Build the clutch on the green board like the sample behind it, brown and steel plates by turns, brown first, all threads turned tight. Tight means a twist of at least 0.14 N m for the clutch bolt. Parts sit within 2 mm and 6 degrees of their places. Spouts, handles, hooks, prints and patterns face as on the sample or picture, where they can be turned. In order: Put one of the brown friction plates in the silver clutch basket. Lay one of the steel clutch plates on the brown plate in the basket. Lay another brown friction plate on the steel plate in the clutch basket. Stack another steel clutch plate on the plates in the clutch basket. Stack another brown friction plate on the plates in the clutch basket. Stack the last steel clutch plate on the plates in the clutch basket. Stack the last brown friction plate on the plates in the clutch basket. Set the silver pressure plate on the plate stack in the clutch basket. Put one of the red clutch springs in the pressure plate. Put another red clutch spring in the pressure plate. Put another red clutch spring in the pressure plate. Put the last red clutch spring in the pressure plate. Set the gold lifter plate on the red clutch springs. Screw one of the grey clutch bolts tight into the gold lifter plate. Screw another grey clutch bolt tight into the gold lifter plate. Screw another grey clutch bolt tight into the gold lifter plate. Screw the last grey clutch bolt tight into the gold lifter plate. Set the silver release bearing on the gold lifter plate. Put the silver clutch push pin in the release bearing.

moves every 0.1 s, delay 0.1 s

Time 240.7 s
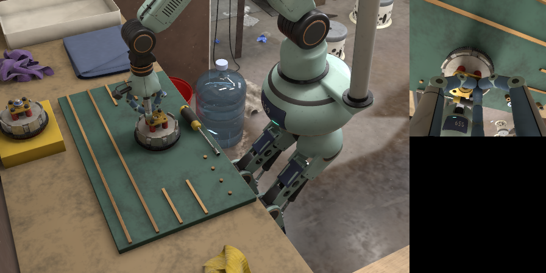C542 R459712507501600500488500599005t500489632i509505631m491505632e522597538

R500500500500533501500
hold
hold
hold
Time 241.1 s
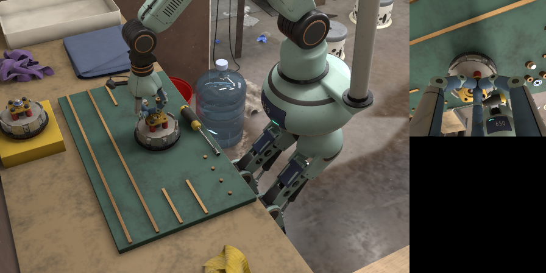C542 R459712507500600500537500593005t500489632i509505631m491505632e522597538

Rt500502499i496498498m503498498
R500499500500496499500t500500499i499500500m501500500
R500499500500485499500t500498500i502501500m498501500
R500501500500472500500t500496500i503502500m497502500
R500501500500459500500m497502500
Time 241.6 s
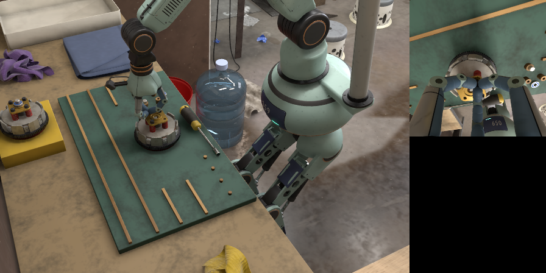C542 R459711507501600500528500596006t500489632i509505632m490505632e522597538

R500500500500450500500
R500500500499446500500i502501500
R500500500499444500500m499501500
R499500500500444500500i501501500
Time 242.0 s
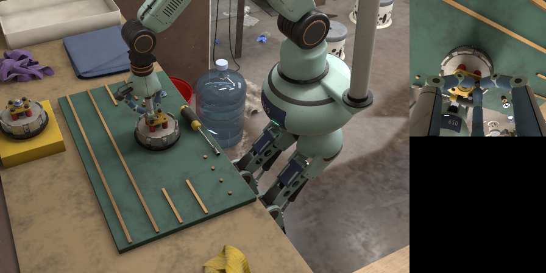C542 R459712507500600500460500591013t500485632i512507632m488507632e522597538

R500500500500445500500i501500501
R500500500500445500500i501500501
R500500500500444500500
R500500500500444500500
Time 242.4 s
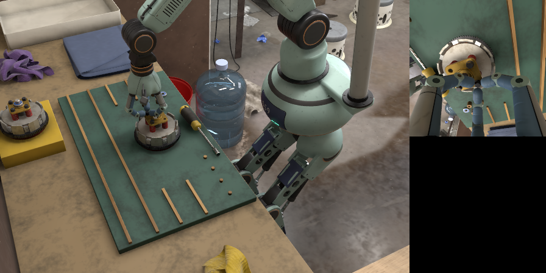C542 R459712507500600500405500532014t500485632i513507632m487508632e522597538

R500500500500445499500
R500500500500445499500
R500500500499445500500
R500500500499444500500
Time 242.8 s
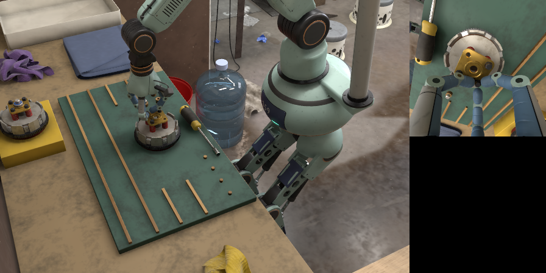C542 R459712507500600500412500452014t500485632i513507633m487508632e522597538

R500500500500444500500
R500500500500445500500
R500500500500445500500
R500500500500444500500
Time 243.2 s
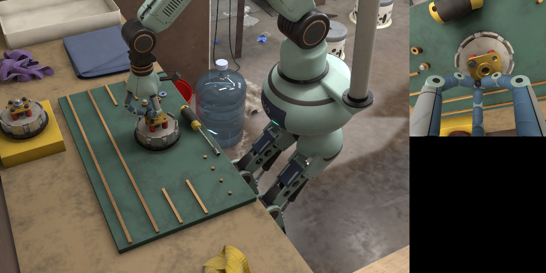C542 R459712507500600499477499403014t500485632i513507633m487508632e522597538

R500500500500444500500
R500500500500445500500
R500500500500445500500
R500500500500445500500
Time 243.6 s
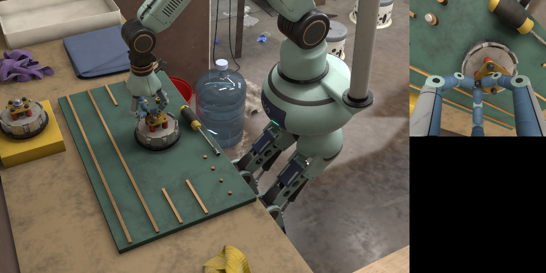C542 R459712507500600500556500417014t500485632i513507633m487508632e522597538

R500500500499445500500
R500500500499445500500
R500500500500448500500
R500500500500467500500
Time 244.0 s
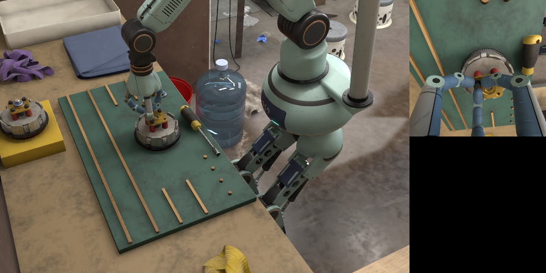C542 R459712507501600499599499485014t500485632i513507633m487508632e522597538

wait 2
R500500500500500500500
hold
Rt500505500i496498500m504498500
R500500500500501500500
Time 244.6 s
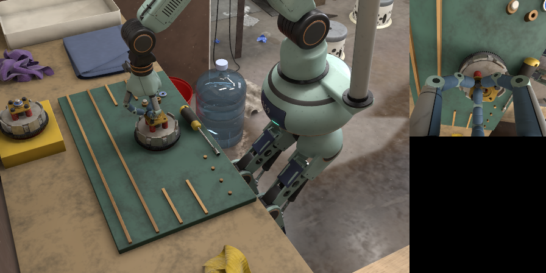C542 R459712507501600500599499514014t500485632i513507633m487508632e522597538

R500500500500504500500i495498500
R500500500500515500500t500504500i495498500m504498500
R500500500500528500500t500500499i499500500m500499500
R500500500500540500500t500503498i495498496m504497497
